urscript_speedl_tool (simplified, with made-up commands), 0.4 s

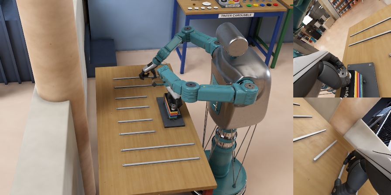R 39 1248 1824, 0 100 0, -99 0 -14, 32, tips 15 14 109, 16 79 110, 6 43 74. L 195 1223 1507, 1 100 0, -73 0 68, 22, tips 16 -29 124, 21 -66 125, 4 -65 125. Base. Camera 1333, 2 61 79, 100 -2 0

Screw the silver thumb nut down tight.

right: speedl(in_tool([0.000, 0.000, 0.000, 0.00, 0.00, 0.00]), a=5)
right: rq_move(169)
right: set_thumb([0.000, 0.000, 0.000])
right: set_index([0.000, 0.000, 0.000])
right: set_middle([0.000, 0.000, 0.000])
left: speedl(in_tool([0.000, 0.000, 0.000, 0.00, 0.00, 0.00]), a=5)
left: rq_move(237)
left: set_thumb([0.000, 0.012, 0.004])
left: set_index([0.002, -0.006, 0.000])
left: set_middle([0.002, -0.003, 0.001])
set_base([0.000, 0.000, 0.000])
